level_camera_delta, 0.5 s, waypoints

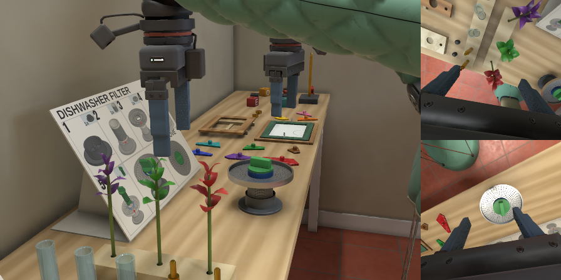R 156 205 884, 0 100 0, -51 0 -86, 79. L -55 160 546, 0 100 0, 15 0 99, 110. Camera 440, -1 30 95, 100 2 0

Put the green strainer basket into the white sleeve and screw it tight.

done
